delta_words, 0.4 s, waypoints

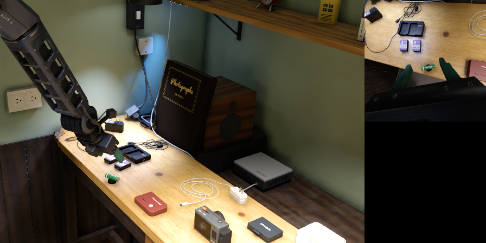R -190 699 1314, 30 79 54, 87 0 -49, 69. Camera 799, 2 40 92, 100 -5 0

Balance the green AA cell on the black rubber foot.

R left 12 up 34 near 13 tipaway 0 close 1
